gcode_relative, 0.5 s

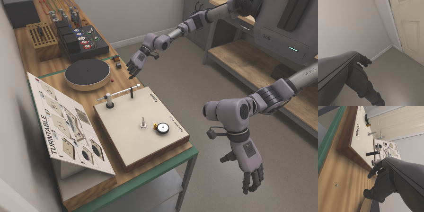R 520 -521 968, 57 -33 -75, 64 75 16, 19, tips 15 23 124, 23 70 125, 5 44 74, -11 40 66, -27 38 60. L 592 221 1058, 1 0 -100, -15 -99 0, 96, tips 15 12 123, 26 -105 124, 5 -106 125, -16 -106 122, -40 -102 103. Base. Camera 1001 295 1697, -45 -52 -72, -78 63 4

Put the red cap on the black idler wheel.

T1 G91 G1 X31.0 Y-85.2 Z-34.8 A0.2 B-1.7 C-9.2 S18.7
